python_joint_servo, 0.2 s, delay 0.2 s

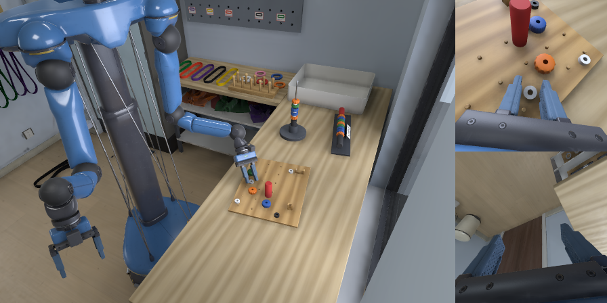R joints 23 20 110 0 -108 -23, 548 -417 241, 35 -15 -93, 3 99 -15, 94. L joints 30 -11 99 38 -61 119, 473 304 30, 67 -24 -71, -34 -94 0, 32. Torso joints 716. Base. Camera 1205 -366 1003, -62 47 -63, 64 77 -6
right.servo_j([0.407, 0.349, 1.923, 0.002, -1.885, -0.405])
right.gripper.move(0.094)
left.servo_j([0.527, -0.195, 1.729, 0.668, -1.068, 2.078])
left.gripper.move(0.032)
torso.move(0.716)
base.move(0.000, 0.000, 0.000)

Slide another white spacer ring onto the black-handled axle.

left.servo_j([0.525, -0.195, 1.730, 0.665, -1.067, 2.080])
left.gripper.move(0.000)
